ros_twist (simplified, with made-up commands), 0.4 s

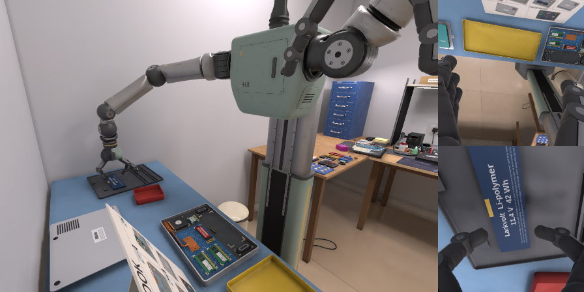R 492 -554 47, -2 1 -100, -100 5 2, 55, tips 0 -37 134, 23 103 129, 0 36 135, -23 103 129. L 412 362 514, 0 0 -100, 0 -100 0, 126, tips 0 76 145, 23 -74 147, 0 -74 147, -23 -74 147. Base. Camera 690 464 482, -62 -73 -28, -77 64 3

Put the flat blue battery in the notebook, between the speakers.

right_twist: {linear: {x: 0.025, y: -0.056, z: -0.032}, angular: {x: 0.00, y: 0.00, z: 0.21}}
right_gripper: {position: 0.056}
right_thumb: {thumb_x: 0.000, thumb_y: 0.000, thumb_z: 0.000}
right_index: {index_x: 0.000, index_y: 0.000, index_z: 0.000}
right_middle: {middle_x: 0.000, middle_y: 0.000, middle_z: 0.000}
right_ring: {ring_x: 0.000, ring_y: 0.000, ring_z: 0.000}
left_twist: {linear: {x: 0.000, y: 0.000, z: 0.000}, angular: {x: 0.00, y: 0.00, z: 0.00}}
left_gripper: {position: 0.126}
left_thumb: {thumb_x: 0.000, thumb_y: 0.000, thumb_z: 0.000}
left_index: {index_x: 0.000, index_y: 0.000, index_z: 0.000}
left_middle: {middle_x: 0.000, middle_y: 0.000, middle_z: 0.000}
left_ring: {ring_x: 0.000, ring_y: 0.000, ring_z: 0.000}
cmd_vel: {linear: {x: 0.000, y: 0.000}, angular: {z: 0.000}}
